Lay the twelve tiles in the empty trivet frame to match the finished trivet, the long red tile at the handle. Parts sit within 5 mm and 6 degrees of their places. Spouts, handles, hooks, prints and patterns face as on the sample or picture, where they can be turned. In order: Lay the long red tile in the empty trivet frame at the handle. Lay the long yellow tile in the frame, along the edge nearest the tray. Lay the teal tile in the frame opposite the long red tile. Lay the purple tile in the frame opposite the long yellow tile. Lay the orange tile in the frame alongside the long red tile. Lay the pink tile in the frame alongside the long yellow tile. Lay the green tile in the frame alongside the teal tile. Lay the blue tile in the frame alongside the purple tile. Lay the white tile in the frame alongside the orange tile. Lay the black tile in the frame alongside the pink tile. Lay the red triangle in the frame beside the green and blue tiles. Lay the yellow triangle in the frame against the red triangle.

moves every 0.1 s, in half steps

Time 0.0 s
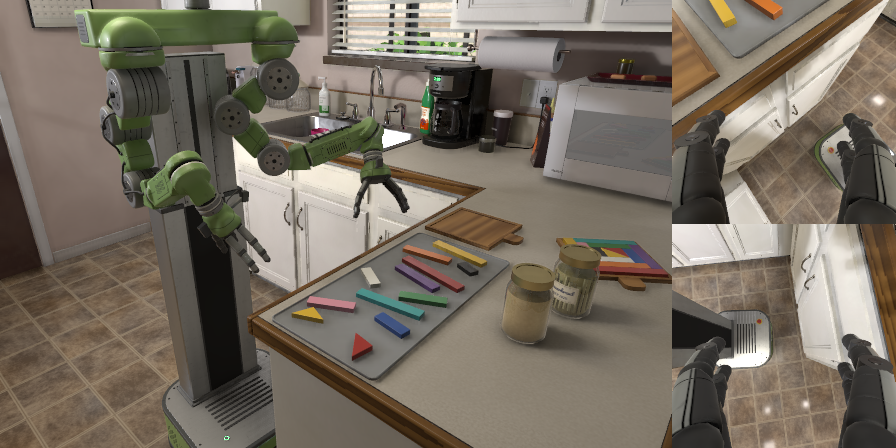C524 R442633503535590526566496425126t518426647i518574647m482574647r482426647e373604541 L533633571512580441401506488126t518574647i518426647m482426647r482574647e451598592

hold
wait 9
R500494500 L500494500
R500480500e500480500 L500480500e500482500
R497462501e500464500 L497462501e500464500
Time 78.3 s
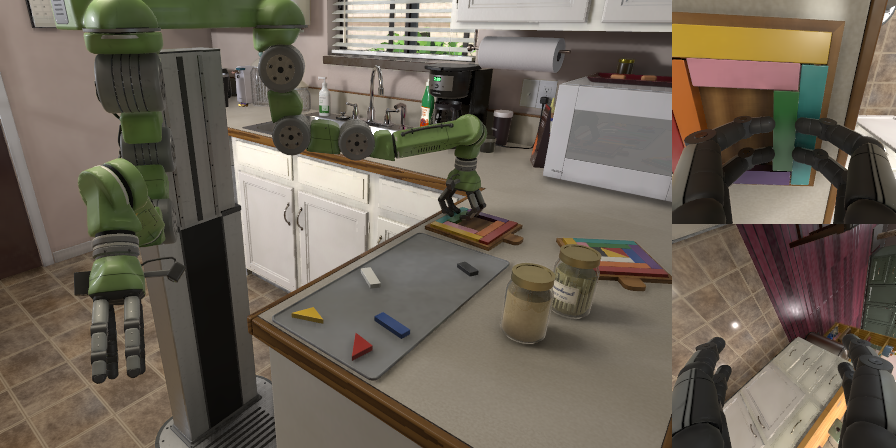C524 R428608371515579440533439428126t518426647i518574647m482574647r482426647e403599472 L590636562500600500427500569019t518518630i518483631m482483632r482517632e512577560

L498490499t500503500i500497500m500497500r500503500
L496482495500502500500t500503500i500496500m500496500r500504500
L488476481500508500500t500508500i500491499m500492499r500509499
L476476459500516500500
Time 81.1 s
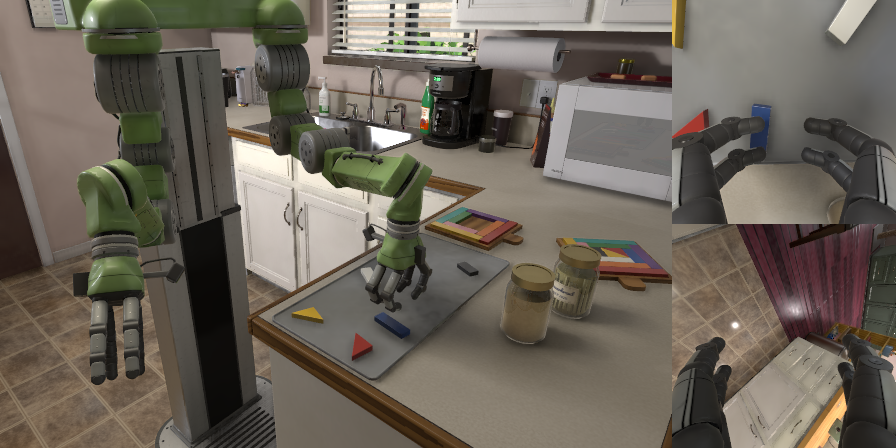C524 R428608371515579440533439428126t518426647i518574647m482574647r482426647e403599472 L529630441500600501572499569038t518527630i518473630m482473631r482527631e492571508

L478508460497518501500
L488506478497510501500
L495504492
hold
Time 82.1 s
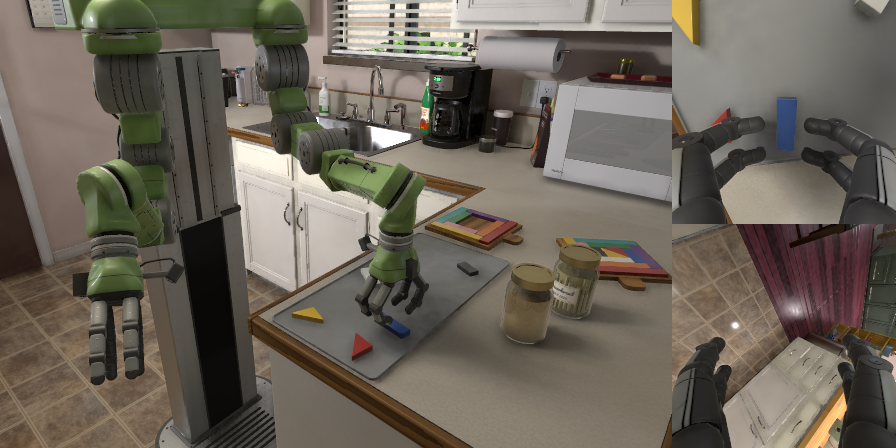C524 R428608371515579440533439428126t518426647i518574647m482574647r482426647e402599472 L526631434499600500578500562038t518527630i518473630m482473631r482527631e492570504

hold
hold
hold
L500514504t500494500i500505500m500505500r500495500
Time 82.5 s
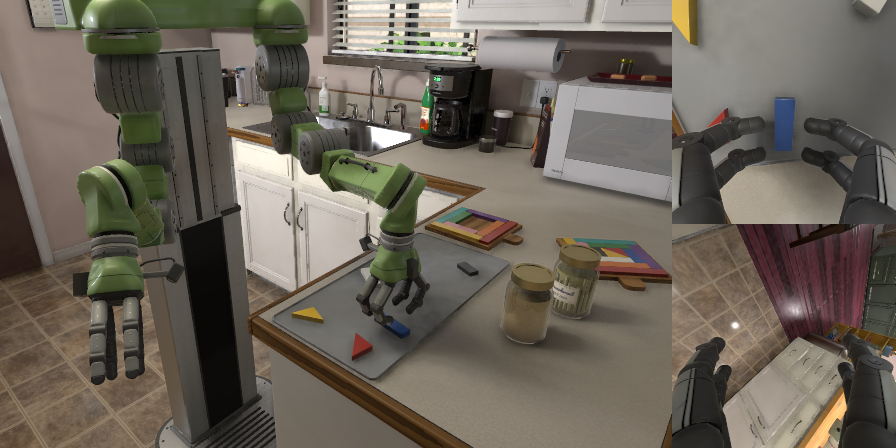C524 R428608371515579440533439428126t518426647i518574647m482574647r482426647e402599472 L526631435499600500578500562038t518527630i518473630m482473631r482527631e492570504

L500528504
L501530503i500505500m500505500r500495500
L501520503t500498500i500505500m500505500r500495500
L501510503i500505500m500505500r500495500
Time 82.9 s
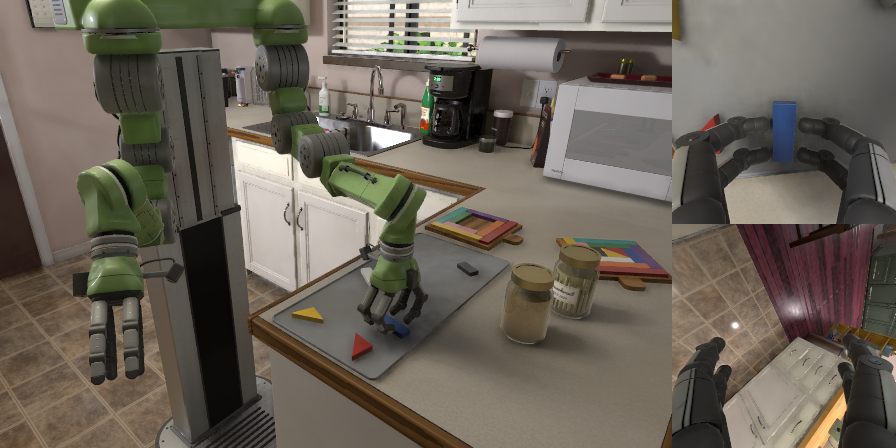C524 R428608371515579440533439428126t518426647i518574647m482574647r482426647e402599472 L526637435499600500578500562026t518521631i518479630m482479631r482522631e492572504

L498504503t500498500i500505500m500505500r500495500
Lt500497500i500505500m500505500r500495500
Lt500497500i500505500m500505500r500495500
Lt500496500i500499500m500500499r500499499
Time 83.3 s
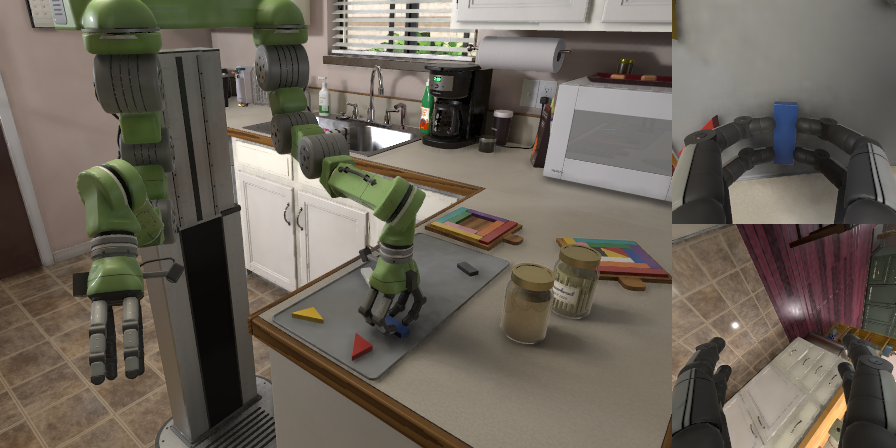C524 R428608371515579440533439428126t518426647i518574647m482574647r482426647e402599472 L526637435500600500578500562019t518518631i518484631m482483631r482518632e492572504

Lt500500499i500502498m500502498r500497498
Lt500498497i500507496m500507496r500493496
Lt500498497i500509496m500508496
L501498503t500496498m500509496r500491496
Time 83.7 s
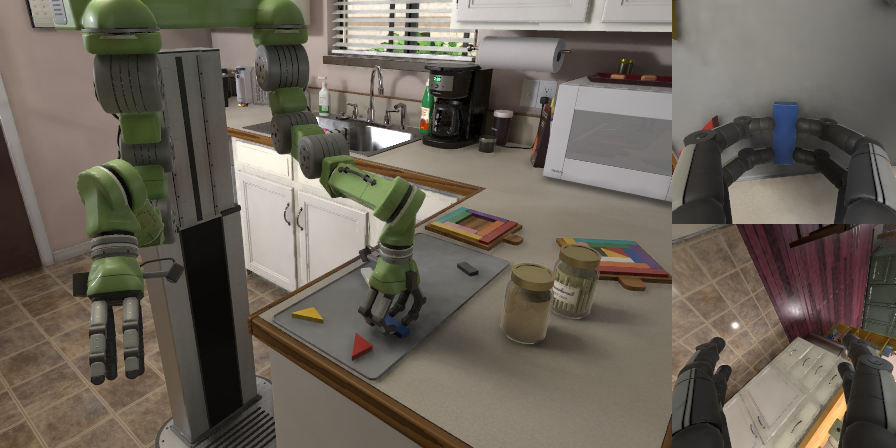C524 R428608371515579440533439428126t518426647i518574647m482574647r482426647e403599472 L526638435500600500578500562019t518518630i518484630m482483630r482518631e492572504

L501490503i500509496m500509496r500490496
L501480506t500495498i500510496m500510496
L510470518t500494497i500511495m500511495r500488495
L520464536r500487494
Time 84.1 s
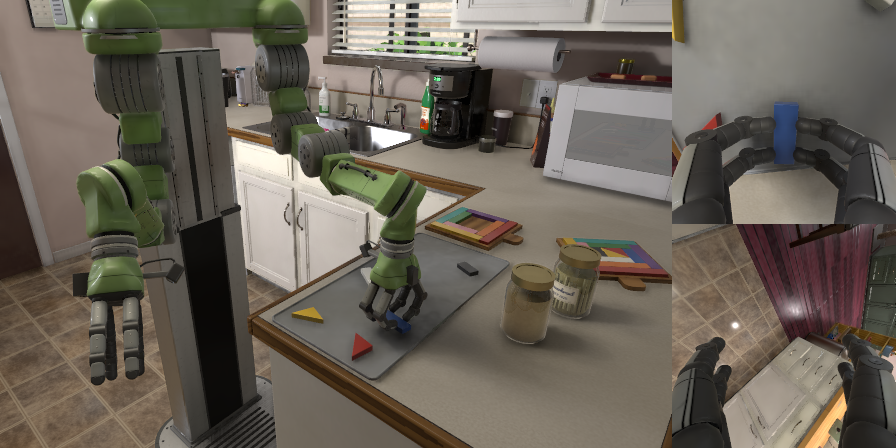C524 R428608371515579440533439428126t518426647i518574647m482574647r482426647e402599472 L527634436499600500578500562019t518519630i518484631m482484631r482518631e492572505

L537466565500498500500
L551474588
L560482601500498500500
L562486602500496500500
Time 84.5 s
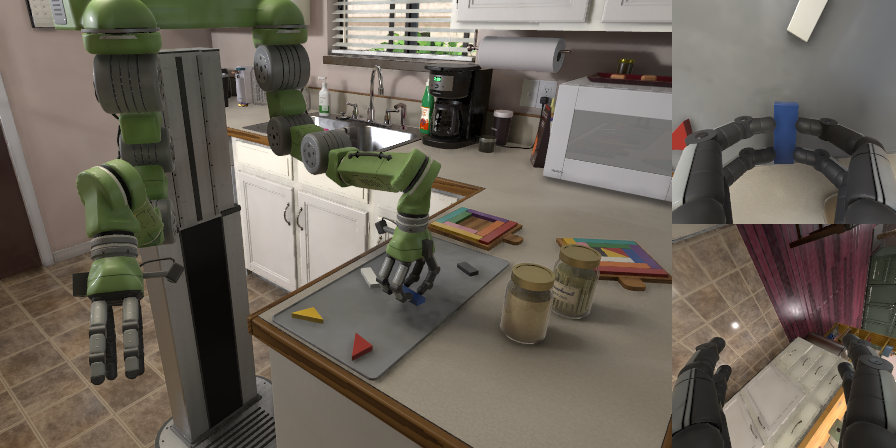C524 R428608371515579440533439428126t518426647i518574647m482574647r482426647e402599472 L537629452500600499577501563019t518518630i518484631m482484631r482518631e494573516

L562490602
L563490600503498499500
L563492600503496499500
L561494599
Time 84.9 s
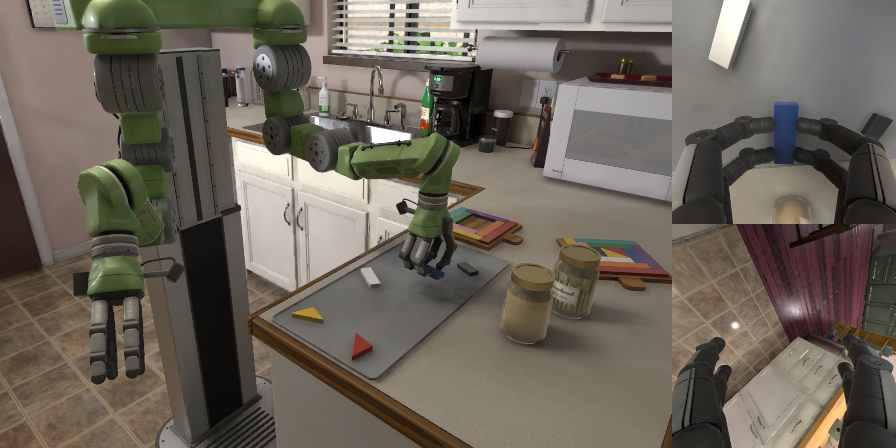C524 R428608371515579440533439428126t518426647i518574647m482574647r482426647e403599472 L550627472500600499576500565019t518518630i518484631m482484631r482518631e496575527

L560496601
L560496601500498500500e517510537
Re502502497 L560498601502496501500e521512534
L561498599503496499500
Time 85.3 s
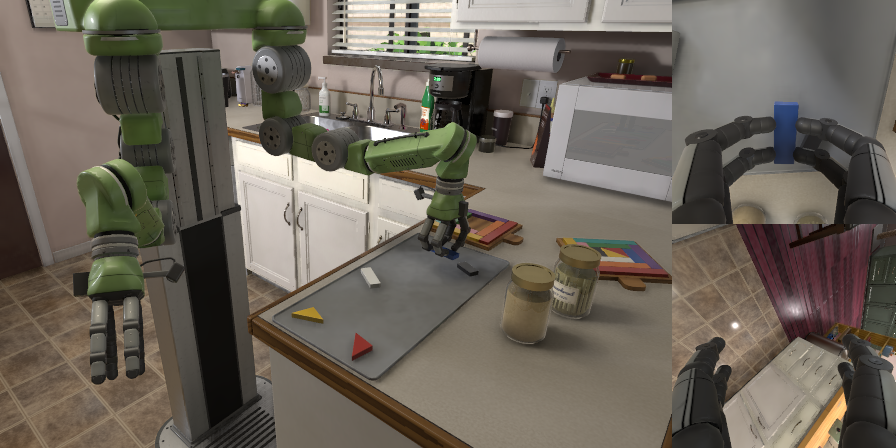C524 R428608371515579440533439428126t518426647i518574647m482574647r482426647e403600472 L563627493499600499575501567019t518518630i518484631m482484631r482518631e500577536

L561498599501496498500
L561498599
L560498601501498498500
L558500600503496499500
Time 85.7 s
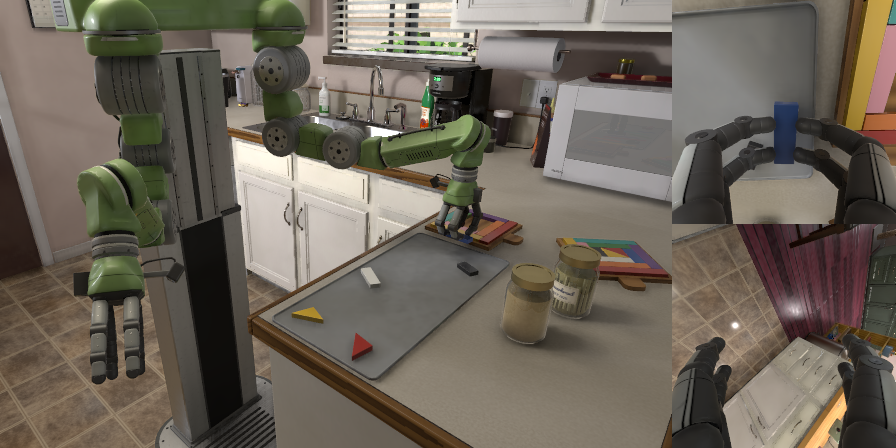C524 R428608371515579440533439428126t518426647i518574647m482574647r482426647e403600472 L576626514499600499573501568019t518518630i518484631m482484631r482518631e506577542

L559500598
L561502599501498498500
L560504601501498498500
L558504600501496498500
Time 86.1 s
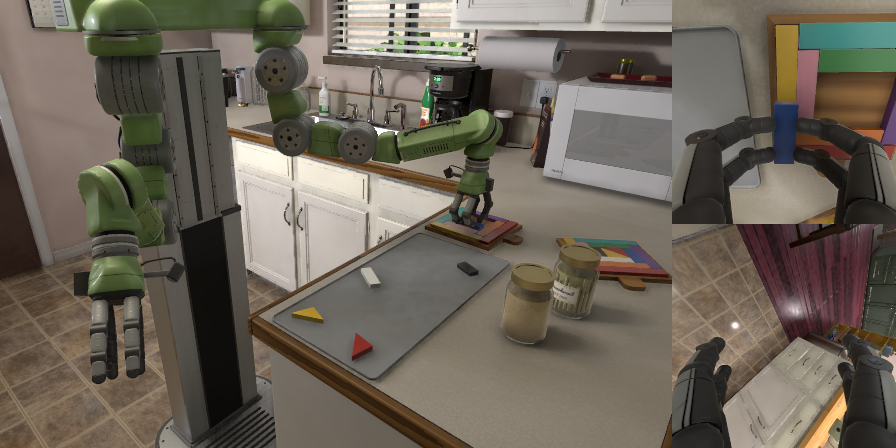C524 R428608371515579440533439428126t518426647i518574647m482574647r482426647e403600472 L589627534499600500572501570019t518518630i518484631m482484631r482518631e515576549

L559504598
L559506595501496498500
L550508583
L539510566501498498500
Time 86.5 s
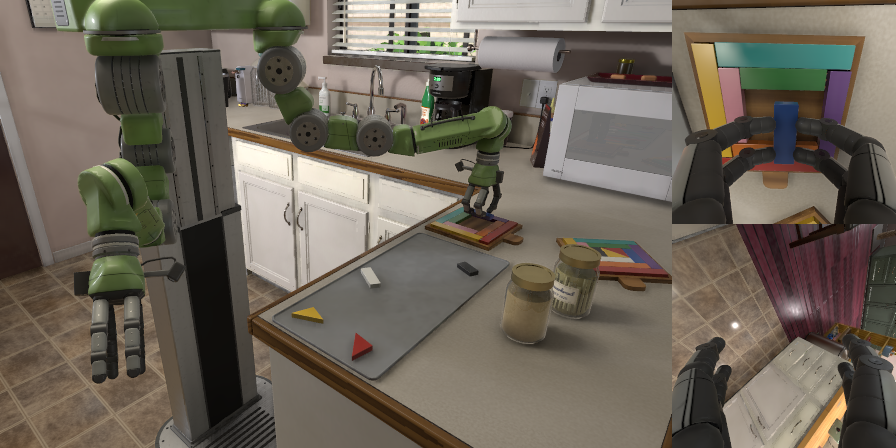C524 R428608371515579440533439428126t518426647i518574647m482574647r482426647e403600472 L602629554499600500570501571019t518518630i518484631m482484631r482518631e525573557

L525510544
L513508525
L504504509
hold
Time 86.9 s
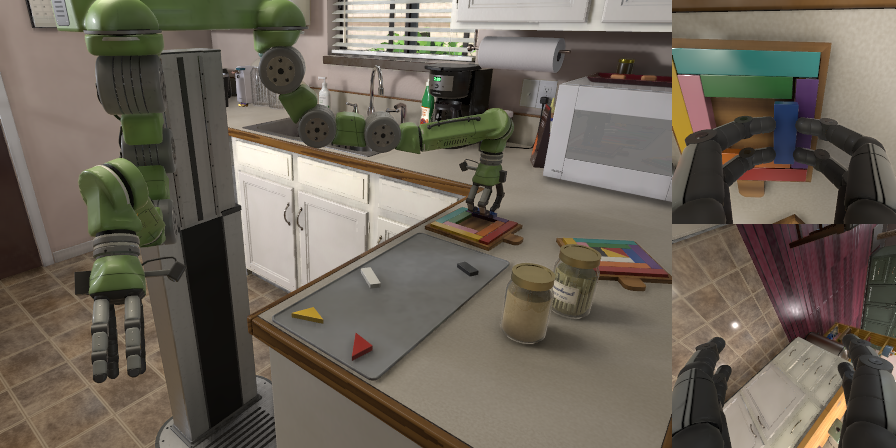C524 R428608371515579440533439428126t518426647i518574647m482574647r482426647e403600472 L606631561499600500570501572019t518518630i518484631m482484631r482518631e529572560

hold
hold
hold
hold
L497498498
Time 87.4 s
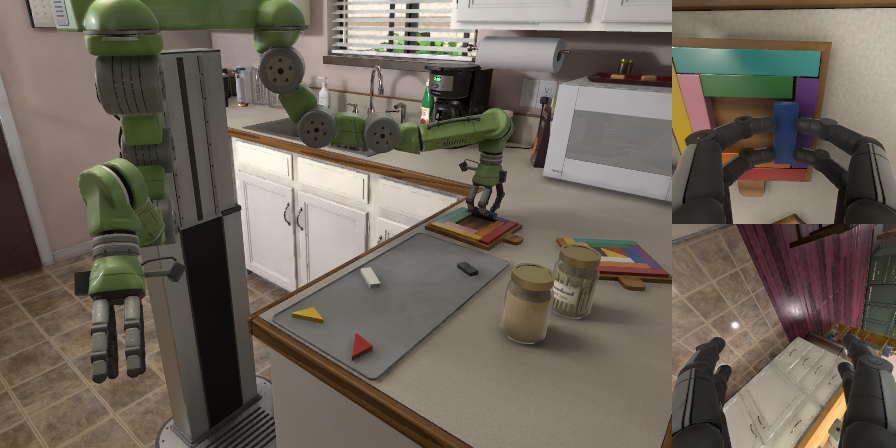C524 R428608371515579440533439428126t518426647i518574647m482574647r482426647e403600472 L606631560499600500570500572019t518518630i518484631m482484631r482518631e529572560

L495496497
L495496497
hold
hold
hold
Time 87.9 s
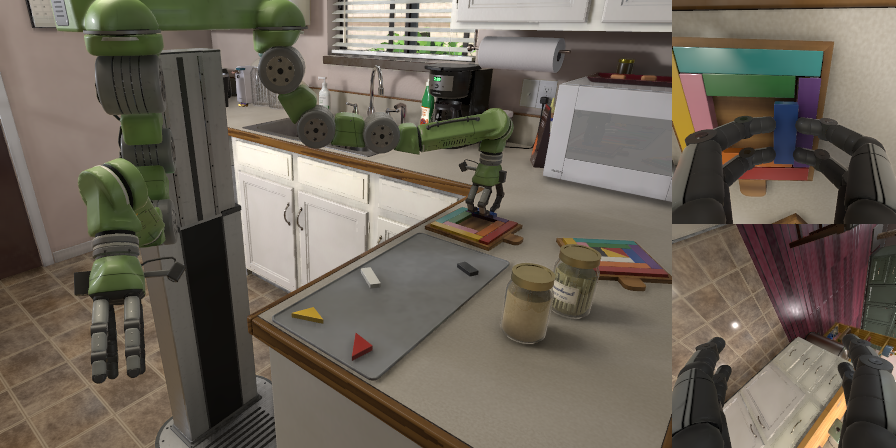C524 R428608371515579440533439428126t518426647i518574647m482574647r482426647e403600472 L606631560500600500570500572019t518518630i518484631m482484631r482518631e529572559

L498504499500498500500
L497510498
L497512498
L497512501
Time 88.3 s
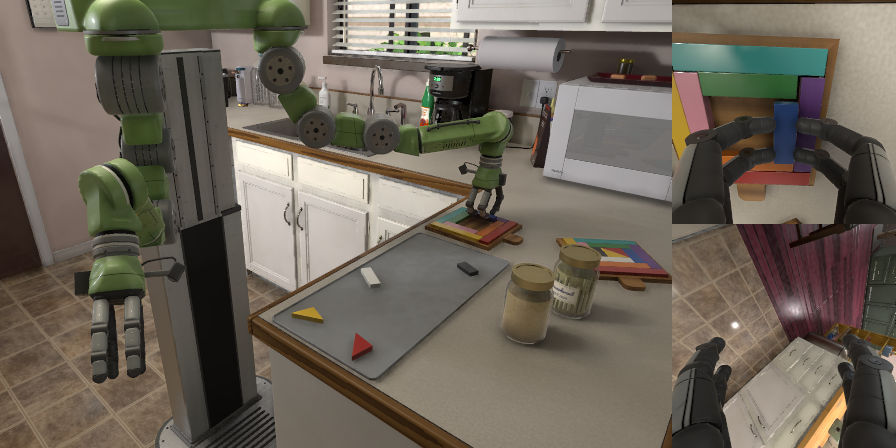C524 R428608371515579440533439428126t518426647i518574647m482574647r482426647e403600472 L606634560499600500569500572019t518518630i518484631m482484631r482518631e529573559

L497508501
L499504502
L497502501
L497502501
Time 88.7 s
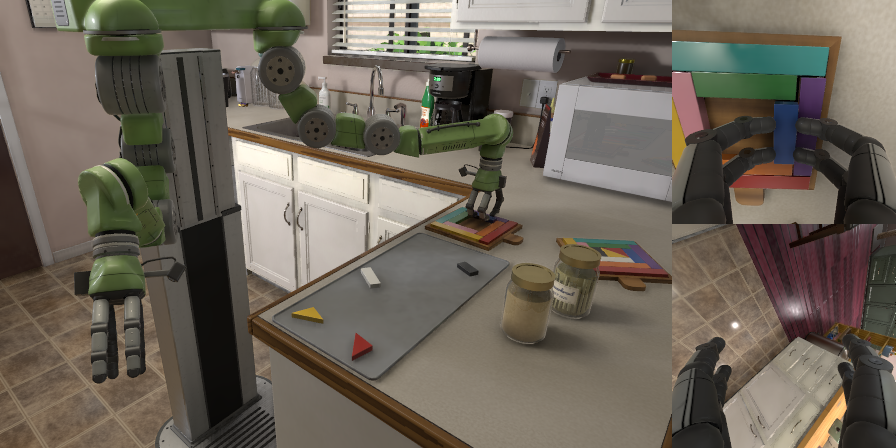C524 R428608371515579440533439428126t518426647i518574647m482574647r482426647e403600472 L606635560499600500569500572019t518518630i518484631m482484631r482518631e529573559

hold
L498500499
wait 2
L497498501t500495498i500508496m500508497r500490496
L497500501t500498499i500503499m500503499r500497499
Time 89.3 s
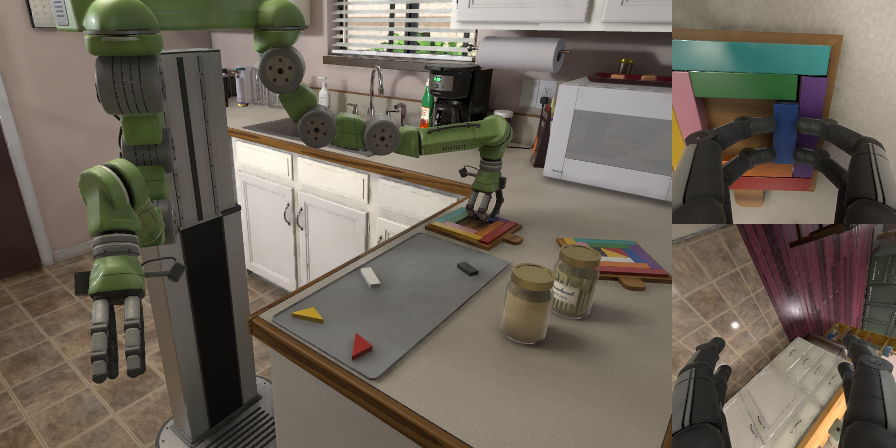C524 R428608371515579440533439428126t518426647i518574647m482574647r482426647e403600472 L606636560499600500569500572019t518518630i518484631m482484631r482518631e529573559

Lt500501500i500499500m500499500r500501500
Lt500502500r500502500
L496490500t500503500i500498500m500498500r500503500
L495482497t500503500i500497500m500497500r500503500
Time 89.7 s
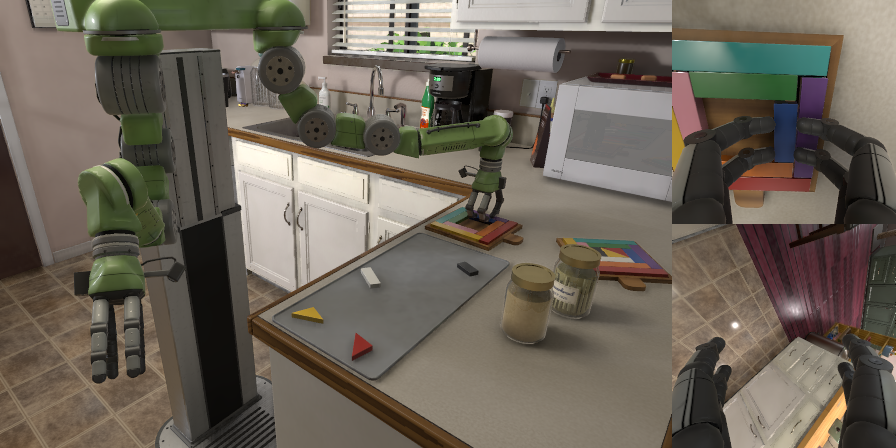C524 R428608371515579440533439428126t518426647i518574647m482574647r482426647e403600472 L606635560499600500569500572021t518520631i518483631m482483631r482519631e529573559

L482474484500504500500t500506500i500492500m500492500r500506500
L467472466500506500500t500506501i500491500m500491500r500507500
L448474444500510500500t500504501
L434478428500514500500t500502500r500503499
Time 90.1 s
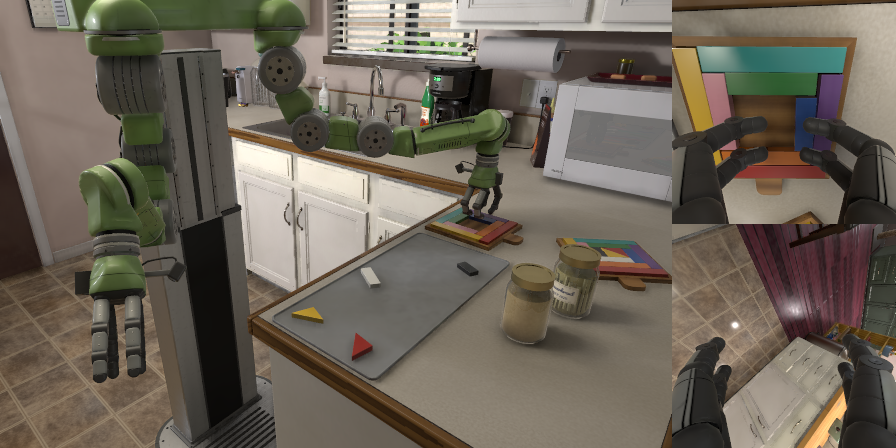C524 R428608371515579440533439428126t518426647i518574647m482574647r482426647e403600472 L600630553500600500572500569036t518527631i518475631m482474631r482526631e523575556

Re501498498 L426484419499516502500e442526469
L425488416499516502500
L424492418499516502500
L423494419499516502500
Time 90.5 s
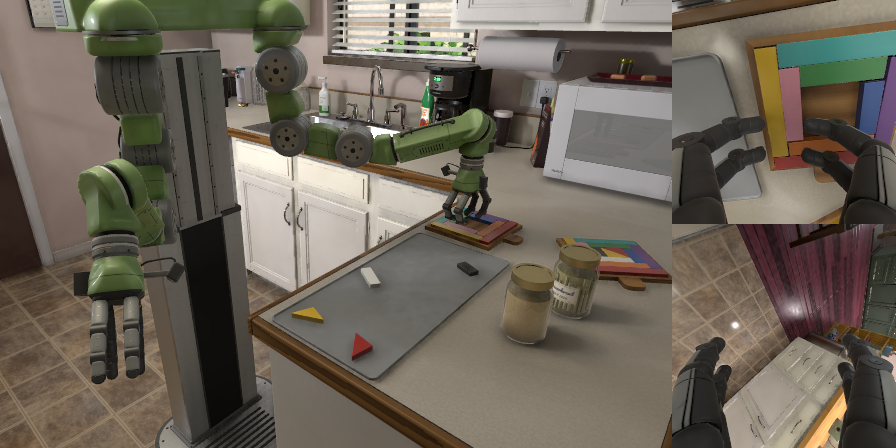C524 R428608371515579440533439428126t518426647i518574647m482574647r482426647e403600472 L585628536501600500580499560038t518527631i518473631m482473631r482527631e510580550

L423496419499516502500
L423498419499516502500
L419500422499516502500
L418500423499514502500
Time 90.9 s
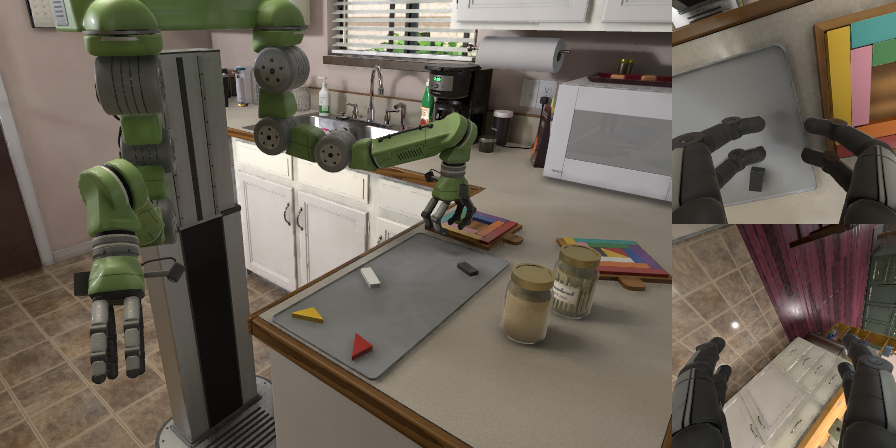C524 R428608371515579440533439428126t518426647i518574647m482574647r482426647e403600472 L569627519501600500586499551038t518527631i518473631m482473631r482527631e498581546

L417500425499514502500
L416500427499514502500
L415502429499514502500
L414504430501516503500
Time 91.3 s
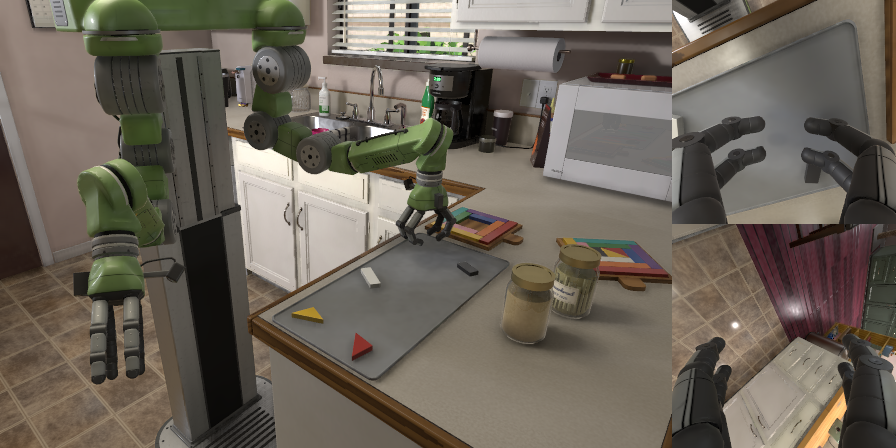C524 R428608371515579440533439428126t518426647i518574647m482574647r482426647e403600472 L551627504501600500591499542038t518527631i518473631m482473631r482527631e488582544

L413504432499516502500
Re500498500 L412506434499514502500e468508494
L409508434499514502500
L412508436499514502500
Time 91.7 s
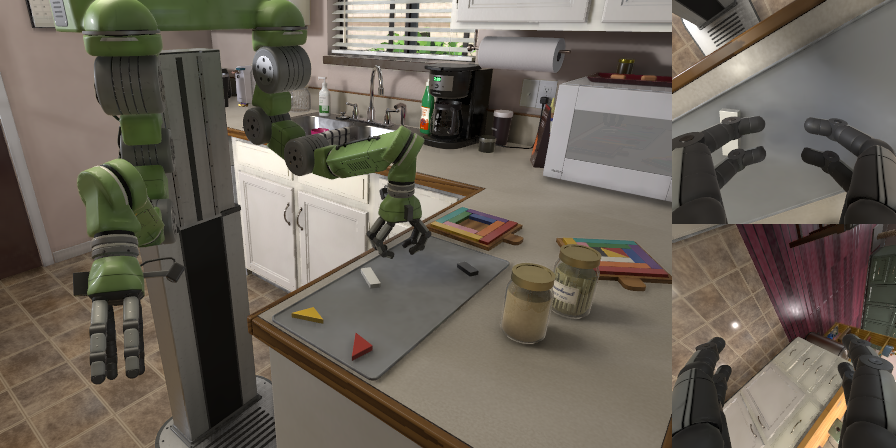C524 R428608371515579440533439428126t518426647i518574647m482574647r482426647e403599472 L533628490501600501595499532038t518527631i518473631m482473631r482527631e480583543

L425508447499512502500
L438510459499510502500
L457512474499508502500
L476510485
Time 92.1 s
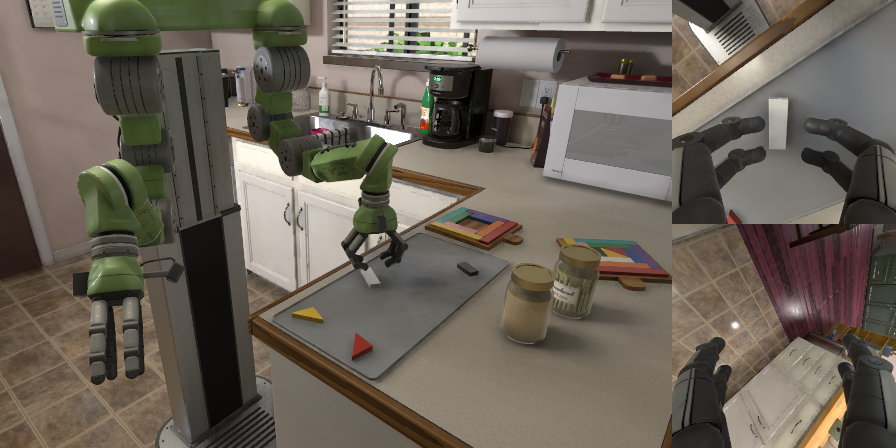C524 R428608371515579440533439428126t518426647i518574647m482574647r482426647e403599472 L520630480501600500597499525038t518527631i518473631m482473631r482527630e477583542

L490506496499502502500
L497502501
L499500502
hold
hold
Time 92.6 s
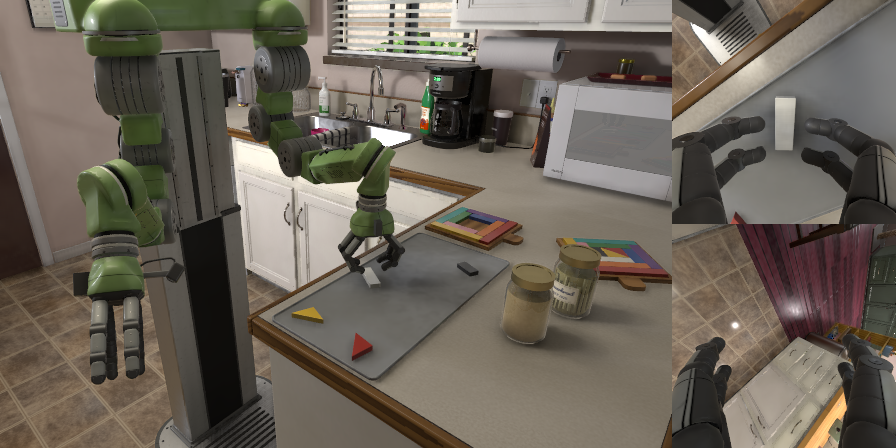C524 R428608371515579440533439428126t518426647i518574647m482574647r482426647e403599472 L519631479500600500597500524038t518527631i518473631m482473631r482527631e476584542

hold
L501498503
L501500506
hold
hold
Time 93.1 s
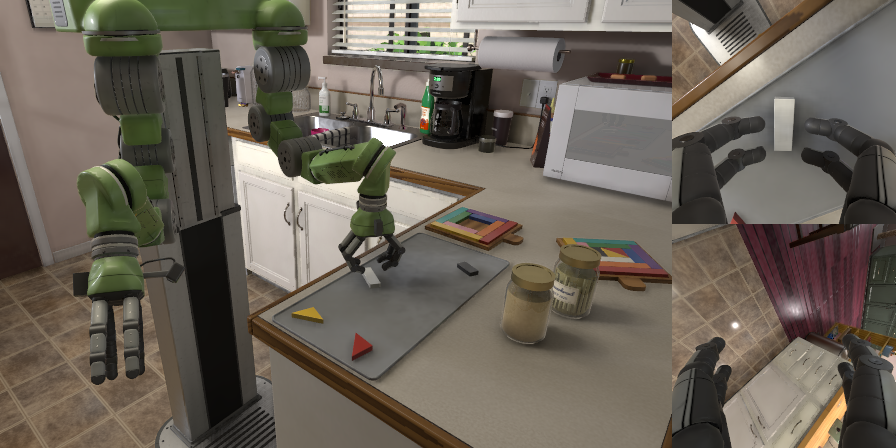C524 R428608371515579440533439428126t518426647i518574647m482574647r482426647e403599472 L519631480500600500597500524038t518527631i518473631m482473631r482527630e476584542

L499498502
hold
L499506502t500493500i500505500m500506500r500495500
L499522502
L499530502i500505500r500495500
L499528502i500505500m500506500r500495500
